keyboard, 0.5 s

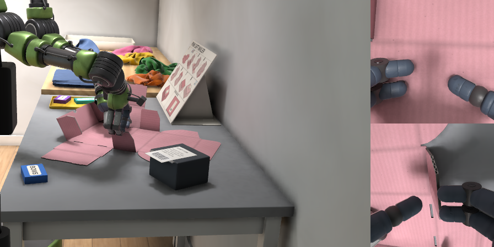R -160 439 1383, 6 98 19, -26 20 -94, 15, tips 0 -19 129, 12 13 127, -12 14 127. L -176 500 1573, 48 87 -7, -30 9 -95, 36, tips 0 24 125, 12 -26 130, -12 -32 127. Base. Camera 1284, 2 28 96, 100 -7 0

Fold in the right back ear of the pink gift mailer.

R> d16 f13 w54 i13 e2 l8 z2 index 0 5 3 middle 0 4 3 L> index 0 1 0
